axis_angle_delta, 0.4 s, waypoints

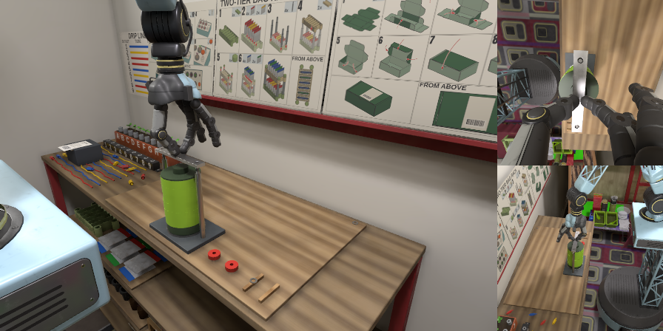R 515 214 1030, 0 0 -100, 100 -4 0, 1, tips 0 -13 176, 30 94 177, 0 11 179, -30 94 176. Base. Camera 81 -400 1275, 69 62 -38, 66 -75 -2

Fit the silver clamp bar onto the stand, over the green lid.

position: 0.0 -0.1 -1.9; rotation: -0.78 0.24 -0.58 0.2; gripper: 0.0; thumb: 0.0 1.8 -0.9; index: 0.0 0.0 0.0; middle: 0.0 -2.9 -1.6; ring: 0.0 0.0 0.0
base: 0.0 0.0 -0.1
